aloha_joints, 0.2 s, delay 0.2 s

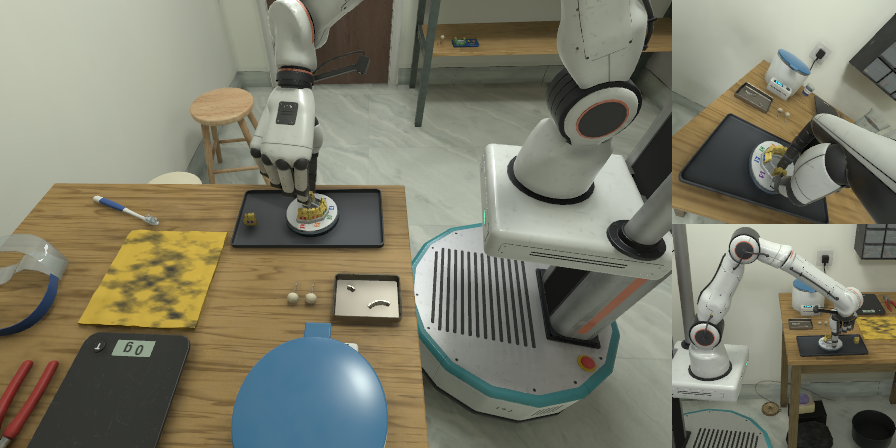R joints -6 18 105 24 72 -127, 545 189 47, -2 1 -100, 0 100 1, 0, tips 21 51 177, 23 82 178, 9 63 96, -14 58 85, -31 57 77. Torso joints 349. Base. Camera 355 658 528, 18 -63 -76, -97 -22 -5
[-0.102, 0.321, 1.840, 0.420, 1.253, -2.223, 0.00, 0.021, 0.051, 0.177, 0.023, 0.082, 0.178, 0.009, 0.063, 0.096, -0.014, 0.058, 0.085, -0.031, 0.057, 0.077, 0.349, 0.000, 0.000, 0.000]

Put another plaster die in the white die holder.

[-0.102, 0.321, 1.841, 0.421, 1.251, -2.224, 0.02, 0.021, 0.049, 0.177, 0.023, 0.084, 0.178, 0.009, 0.063, 0.096, -0.015, 0.059, 0.084, -0.030, 0.057, 0.077, 0.349, 0.000, 0.000, 0.000]
